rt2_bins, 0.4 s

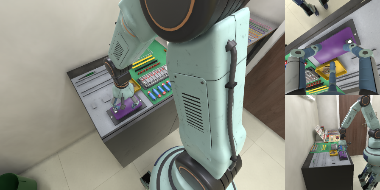R 369 34 65, 0 0 -100, 87 50 0, 63, tips 0 -40 147, 34 20 146, -34 20 147. Camera 30 169 643, 47 -33 -82, -57 -82 0

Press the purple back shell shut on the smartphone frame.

0 88 127 168 128 128 128 33 128 112 128 143 136 128 113 136 128
